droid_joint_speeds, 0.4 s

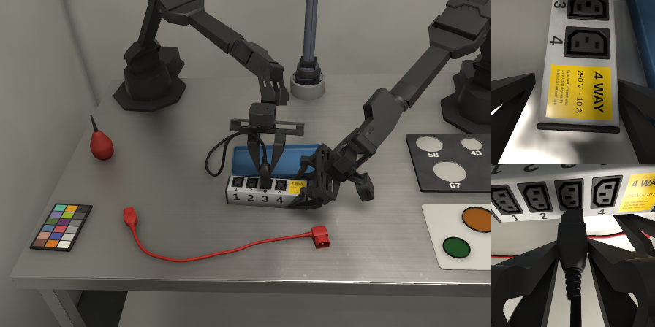R joints 56 36 66 -30 61 65, 463 -41 99, 54 1 -84, -3 100 -1, 21. L joints 39 39 80 46 41 101, 456 23 27, 5 -65 -76, -100 -5 -2, 66. Camera 1181 110 762, -73 -19 -66, -21 98 -6

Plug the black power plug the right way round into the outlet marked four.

[0.11, 0.16, -0.28, 0.00, 0.16, 0.04, 0.75, -0.05, -0.08, 0.15, 0.10, 0.01, -0.12, 0.30]
